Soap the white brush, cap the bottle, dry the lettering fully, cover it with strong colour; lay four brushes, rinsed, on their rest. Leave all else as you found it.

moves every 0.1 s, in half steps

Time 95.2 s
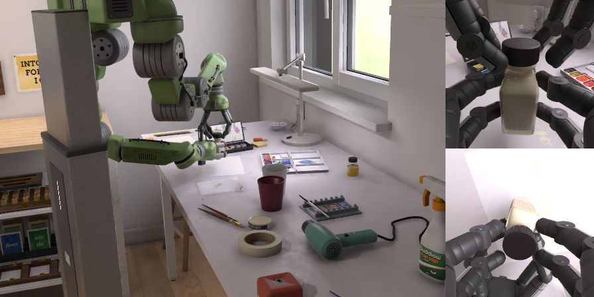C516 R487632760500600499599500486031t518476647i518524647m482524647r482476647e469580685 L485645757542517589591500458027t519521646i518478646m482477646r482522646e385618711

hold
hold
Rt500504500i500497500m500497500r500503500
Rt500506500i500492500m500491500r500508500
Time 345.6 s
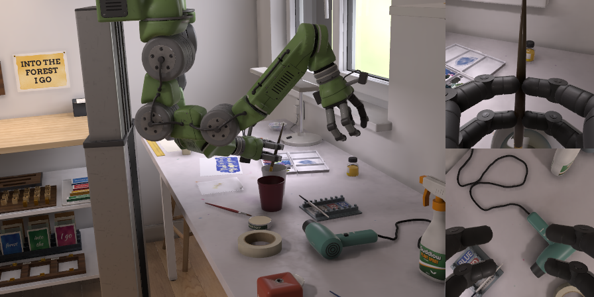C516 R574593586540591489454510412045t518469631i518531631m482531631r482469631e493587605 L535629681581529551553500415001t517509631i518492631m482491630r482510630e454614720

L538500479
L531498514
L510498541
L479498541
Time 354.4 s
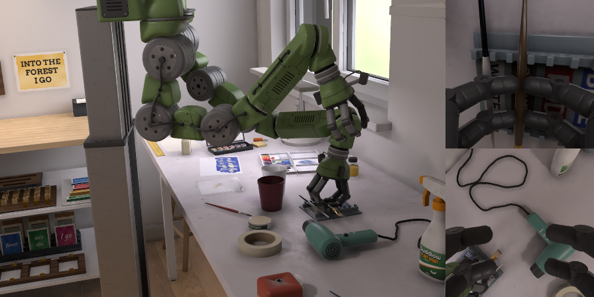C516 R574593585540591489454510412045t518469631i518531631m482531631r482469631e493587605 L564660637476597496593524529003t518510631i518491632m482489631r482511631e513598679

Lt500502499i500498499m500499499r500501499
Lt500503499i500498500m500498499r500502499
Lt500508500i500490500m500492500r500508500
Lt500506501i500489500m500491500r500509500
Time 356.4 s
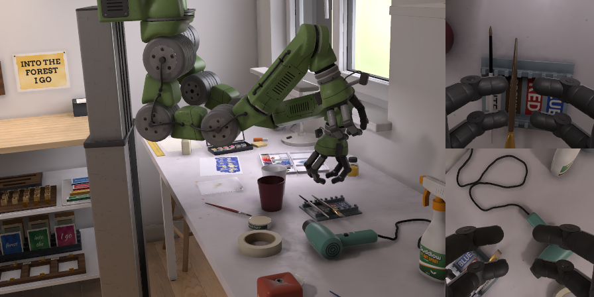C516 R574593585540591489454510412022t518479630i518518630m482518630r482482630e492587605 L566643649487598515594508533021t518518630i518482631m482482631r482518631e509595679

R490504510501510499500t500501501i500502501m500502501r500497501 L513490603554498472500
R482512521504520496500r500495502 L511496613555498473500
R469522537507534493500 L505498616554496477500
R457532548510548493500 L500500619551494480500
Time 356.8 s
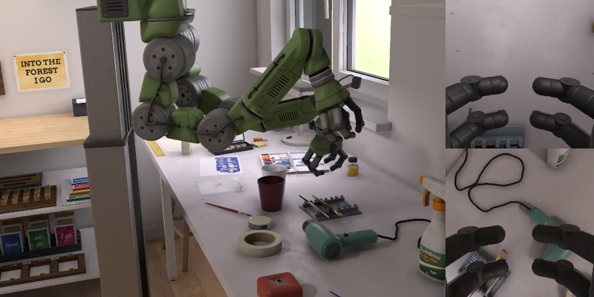C516 R570596589541590486441514420023t518480631i518519631m482519631r482481631e489592608 L569642673504586550592477532021t518518630i518482631m482482631r482518631e502597683

R449538556513556490500e446540528 L494500622547494487500
R445542561516562487500e435536525 L490498620542494492500
R442542564517564486500e435534520 L484498617540494497500
R440542565520564486500 L481498617537492500500
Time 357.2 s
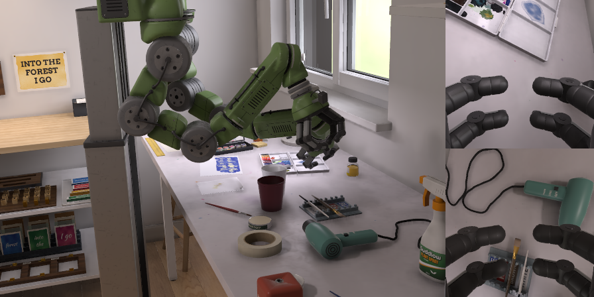C516 R559605602541588477415528456023t518480631i518520631m482520631r482480631e475600613 L568641699507566575588461527021t518518630i518482631m482482631r482518631e496603690

R440542565523564483500e443526506 L479498615534490500500
R440540565525564483500 L477496610531490503500
R439538566527564484500e449512491 L473496612527488504500
R439536566528564486500e453502484 L467494612524486504500
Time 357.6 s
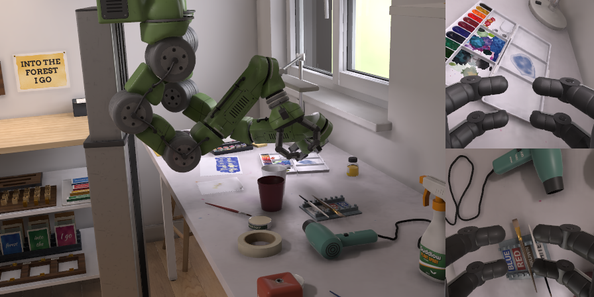C516 R546614616541587473410544506023t518480631i518520631m482520631r482480631e462606613 L563639724499548588587457525021t518518630i518482631m482482631r482518631e492607698

R439534564530562484500e462504482 L462494609520486503500
R438534562531560486500e469506477 L460494605518484501500
R438530562535558487500 L460494596514484500500
R439526561538558490500e482500476 L462492586508484500500
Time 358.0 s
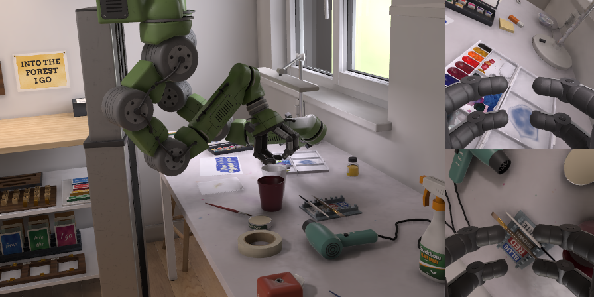C516 R532621629539588475430546554023t518480631i518520631m482520631r482480631e455607608 L554637747488537592584455529021t518518630i518482631m482482631r482518631e487611705

R439528558538558493500e484494476 L462494578506484500500
R436530555538558496500e489498475 L462494572506484500500
R439530549538560499500e492502477 L456494572504480499500
R441532542535560501500e493502479 L450490578503478497500
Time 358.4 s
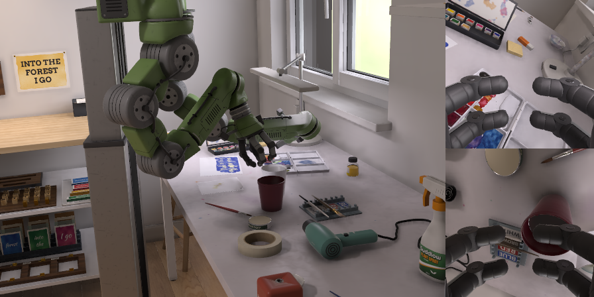C516 R519627641535592484464529589023t518480631i518520631m482520631r482480631e452607602 L546636763476534591580454539021t518518630i518482631m482482631r482518631e484612710

R443536537533560507500e494502480 L449490579503478497500
R445540530530562510500 L449490573501478499500
R446542523528564511500 L460490556501482499500
R448544518525564514500e490510482 L473494535501488499500
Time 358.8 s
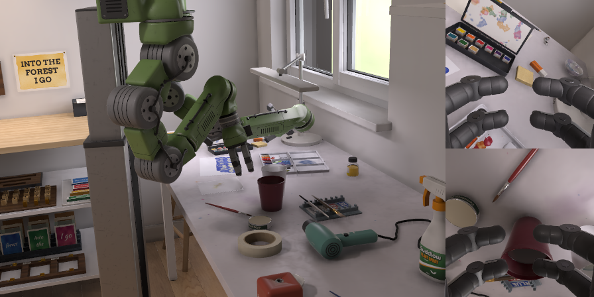C516 R507636648524597491508507599023t518480631i518520631m482520631r482480631e451610598 L535634779462534586572452551021t518518630i518482631m482482631r482518631e482612715

R448546513523564517500 L486496517501494499500
R450548507518562518500e486508483 Le506452503
R456546504514558520500
R462540501511552520500e486512491
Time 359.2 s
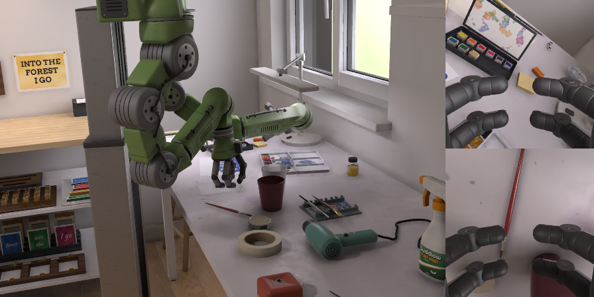C516 R496646650508600497552498585023t518480631i518520631m482520631r482480631e448612595 L533634781460534585570451552021t518518630i518482631m482482631r482518631e482612715

R472530500508538514500
R482520499504524510500
R490508499501512504500e496498499
R496502499
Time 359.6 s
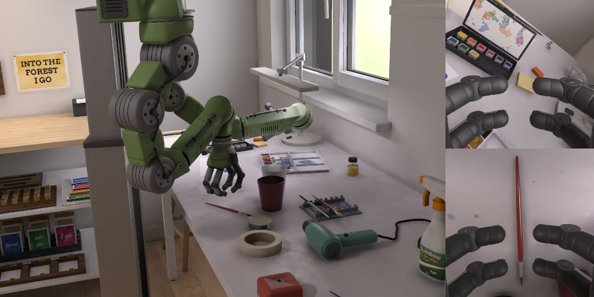C516 R492651650500600500569500573023t518480631i518520631m482520631r482480631e446613593 L533634781460534585570451552021t518518630i518482631m482482631r482518631e482612715

hold
R500500500500500500500 Le506456500
Le506456500
hold
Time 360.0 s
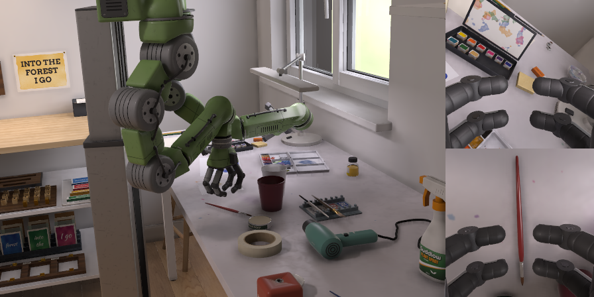C516 R492651650500600500569500572023t518480631i518520631m482520631r482480631e446613594 L533634781460534585570451552021t518518630i518482631m482482631r482518631e482612715

hold
R497506500
R497516500
R497528500500498500500
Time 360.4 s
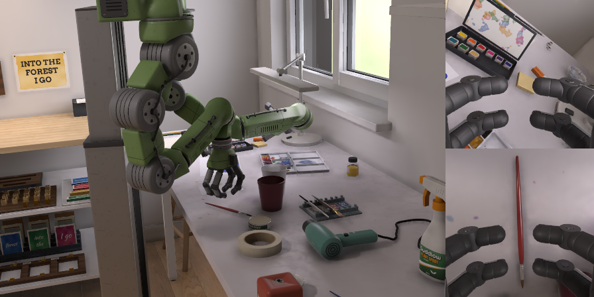C516 R492653650500600500569500573023t518480631i518520631m482520631r482480631e446614593 L533634781460534585570451552021t518518630i518482631m482482631r482518631e482612715

R499536501
R499538501
R497534500
R497528500
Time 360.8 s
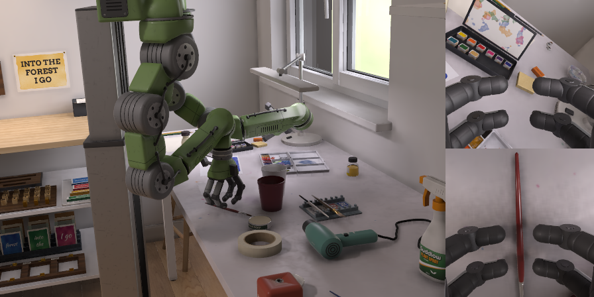C516 R491661651500600500568500573023t518480631i518520631m482520631r482480631e445617592 L533634781460534585570451552021t518518630i518482631m482482631r482518631e482612715

R497520500
R497512500
R500506500
R500504500501498499500
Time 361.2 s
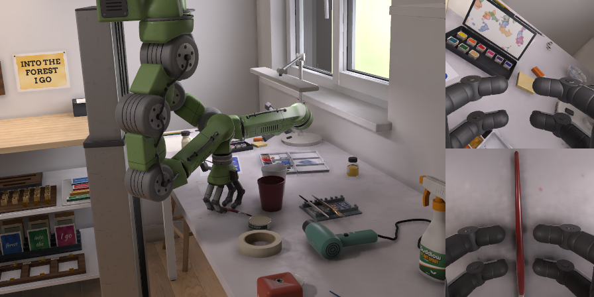C516 R491664651500600500568500573023t518480631i518520631m482520631r482480631e445618592 L533634781460534585570451552021t518518630i518482631m482482631r482518631e482612715

hold
R499500499500500500500
hold
hold
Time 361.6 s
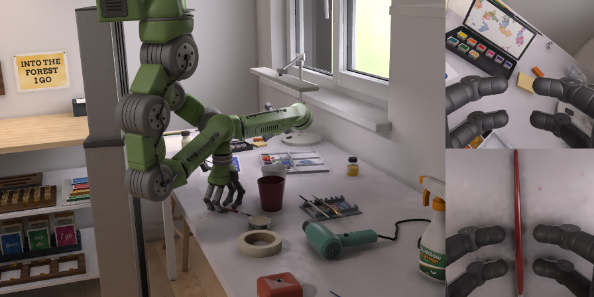C516 R492664651500600500568500573023t518480631i518520631m482520631r482480631e445618592 L533634781460534585570451552021t518518630i518482631m482482631r482518631e482612715

Rt500504500i500497500m500497500r500503500
Rt500507500i500495500m500495500r500505500
hold
R497500500i500495500m500495500r500505500
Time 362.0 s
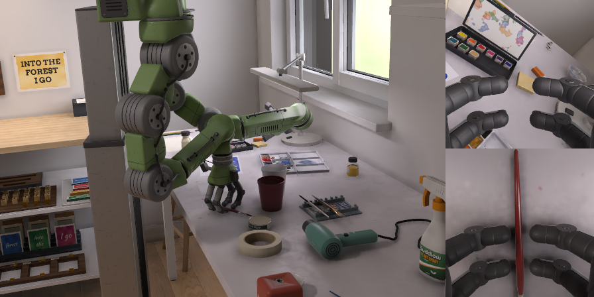C516 R492664651500600500568500573013t518486631i518516631m482516631r482484631e445618592 L533634781460534585570451552021t518518630i518482631m482482631r482518631e482612715

Rt500502500i500495500m500495500r500505500
Rt500502500i500495500m500495500r500505500
R499502499t500503500i500495500m500495500r500505500
Rt500503500i500495500m500495500r500505500
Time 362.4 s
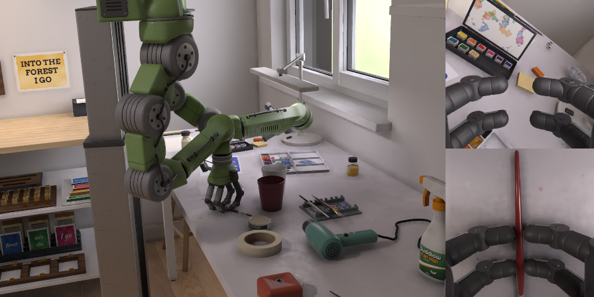C516 R491664651500600500568500573005t518489630i518511630m482511630r482489630e445618592 L533634781460534585570451552021t518518630i518482631m482482631r482518631e482612715

R499500499t500503500i500495500m500498500r500502500
Rt500504500i500498500m500501500r500499500
Rt500503497i500494496m500493496r500506496
Rt500502498i500495497m500494497
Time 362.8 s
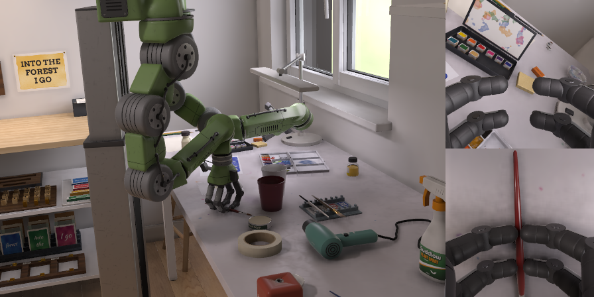C516 R491664651500600500568500573001t518491631i518508631m482510631r482490630e445618591 L533634781460534585570451552021t518518630i518482631m482482631r482518631e482612715

Rr500506497
Rt500501499i500496498r500505498
hold
hold
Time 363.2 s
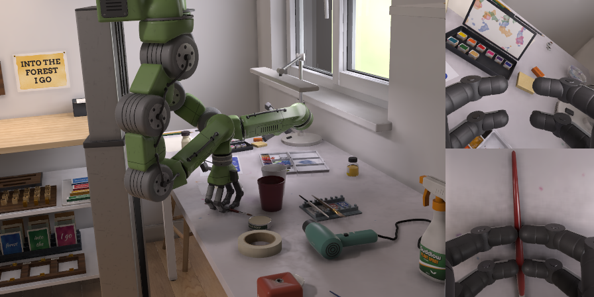C516 R491664651500600500568500573001t518491630i518508630m482509630r482491630e445618592 L533634781460534585570451552021t518518630i518482631m482482631r482518631e482612715

hold
hold
R497490500
R497480500
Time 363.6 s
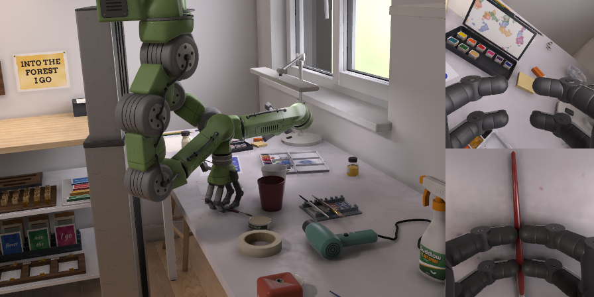C516 R491664651500600500568500573001t518491630i518508630m482509630r482491630e445618592 L533634781460534585570451552021t518518630i518482631m482482631r482518631e482612715

R501466499
R504452499t500503499i500495497m500494497r500507497
R510444496501498496500t500503498i500494496m500493496r500508496
R518442493500494492500t500504498i500493496m500492496
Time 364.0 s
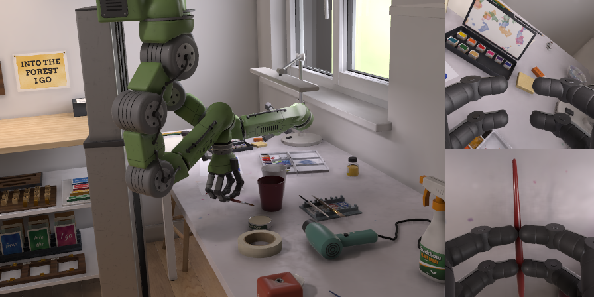C516 R493654650501600501567498574001t518491630i518508630m482509630r482491630e445615593 L533634781460534585570451552021t518518630i518482631m482482631r482518631e482612715

R531436489500490486500i500492495m500491495r500509495
R545432483500488480500t500504497r500510494
R559428477499484473500t500505497i500491494m500490494
R569426476497478469500i500490493m500489493r500511493
